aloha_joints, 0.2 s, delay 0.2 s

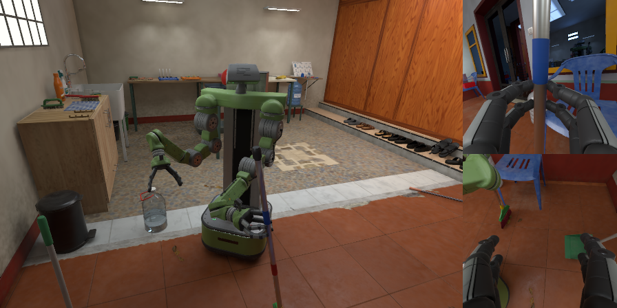R joints 22 -15 79 71 93 -139 101, 547 -223 712, 49 45 -74, 67 -74 0, 126, tips 18 -74 147, 18 74 147, -18 74 147, -18 -74 147. L joints -13 26 53 3 51 97 -29, 711 302 723, 39 91 14, 92 -37 -16, 14, tips 18 15 146, 18 -15 146, -18 -15 146, -18 16 145. Torso joints 330. Base. Camera 1500 397 1347, -88 -27 -39, -30 95 2
[-0.228, 0.462, 0.918, 0.055, 0.890, 1.699, -0.513, 0.11, 0.018, 0.015, 0.146, 0.018, -0.015, 0.146, -0.018, -0.015, 0.146, -0.018, 0.016, 0.145, 0.388, -0.254, 1.373, 1.231, 1.623, -2.427, 1.757, 1.00, 0.018, -0.074, 0.147, 0.018, 0.074, 0.147, -0.018, 0.074, 0.147, -0.018, -0.074, 0.147, 0.330, 0.000, 0.000, 0.000]

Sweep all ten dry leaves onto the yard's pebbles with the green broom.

[-0.229, 0.465, 0.915, 0.055, 0.890, 1.699, -0.511, 0.00, 0.019, -0.011, 0.133, 0.018, 0.021, 0.123, -0.017, 0.021, 0.125, -0.017, -0.019, 0.125, 0.388, -0.252, 1.371, 1.230, 1.621, -2.425, 1.756, 1.00, 0.019, -0.074, 0.147, 0.018, 0.074, 0.147, -0.018, 0.075, 0.147, -0.018, -0.074, 0.147, 0.330, -0.031, 0.045, -0.230]
